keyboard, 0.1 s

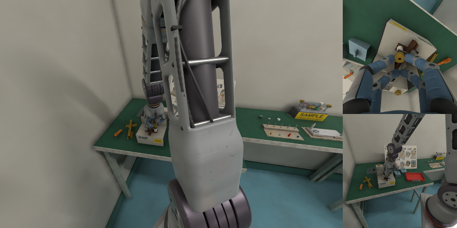R -92 459 542, -9 96 28, -95 0 -32, 18, tips 18 -17 146, 18 17 147, -18 6 143, -18 -6 143. Base. Head -50 37. Camera 1388, 0 60 80, 100 0 0

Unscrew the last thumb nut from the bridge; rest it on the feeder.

> a1 s1 q6 x15
